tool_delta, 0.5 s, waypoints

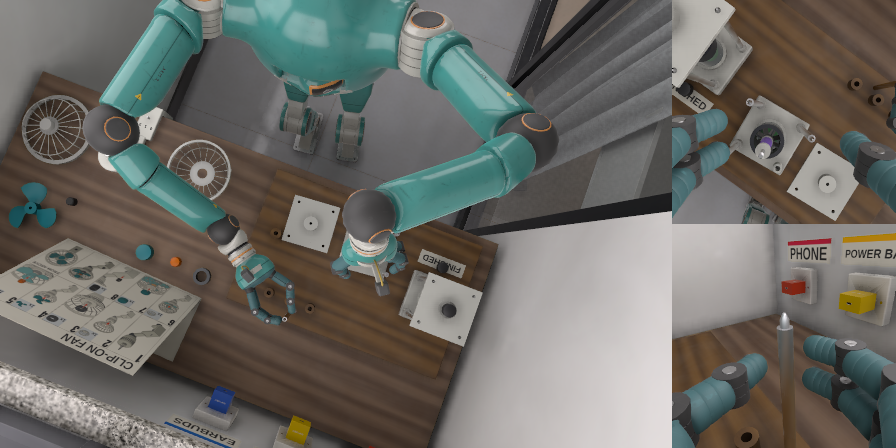R -119 950 -133, 58 7 -81, -81 -1 -58, 22, tips 0 -19 146, 12 20 146, -12 19 147. L 63 771 -25, 8 94 -33, -98 0 -22, 71, tips 0 45 146, 12 -44 147, -12 -43 146. Base. Camera 1086, 0 100 7, 100 0 0

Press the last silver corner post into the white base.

R500500504500500500484t500509500i500493500m500491500 L500500500500500500501t500500500i500500500m500500500 B500500500
